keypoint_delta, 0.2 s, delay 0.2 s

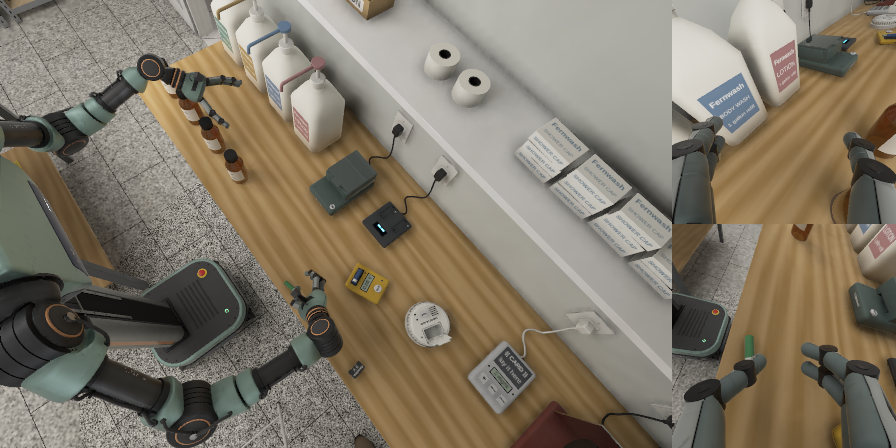R -40 982 159, -26 71 65, 67 -35 65, 37, tips 0 -28 146, 12 27 147, -12 26 147. L -296 896 733, 84 53 -6, -20 21 -96, 126, tips 0 75 145, 12 -74 147, -12 -74 147. Camera 1054, 5 94 33, 100 -6 0

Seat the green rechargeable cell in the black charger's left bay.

R483515509463501460443500487t500499500i500500500m500501500 L500500500
